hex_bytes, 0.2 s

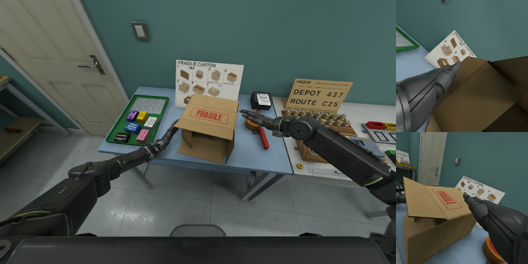R 212 470 378, -48 87 6, -31 -23 92, 24, tips 47 87 62, 22 120 81, 4 129 86, -15 122 82, -34 103 71. L -82 588 451, 100 -4 9, 9 9 -99, 25, tips 47 -87 63, 22 -120 81, 4 -129 85, -15 -121 84, -34 -104 70. Base. Head 0 52. Camera 1529, 0 79 61, 100 0 0

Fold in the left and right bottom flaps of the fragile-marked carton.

7D37AD83569D9EEA33B368008008008008008008008008008008008008008008008038047FD800800800B07800800800800800800800800800800800800800800800800800800800800
